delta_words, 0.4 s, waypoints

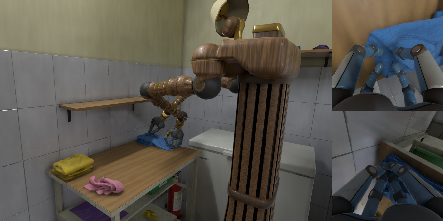R -133 525 1767, -58 79 20, 27 42 -87, 1, tips 0 -10 182, 11 -1 183, -4 11 184, -11 -2 184. L 60 567 1548, -27 93 26, -96 -26 -6, 41, tips 0 31 179, 29 1 178, -1 -29 179, -31 0 179. Base. Camera 592, 0 17 98, 100 -3 0

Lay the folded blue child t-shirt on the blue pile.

R down 1 tipaway 0 close 1t500514492i481501490m504479489r522502489 L right 8 down 2 near 6 tipaway 0 open 4t500500500i504498501m502496501r500500500 B500500500
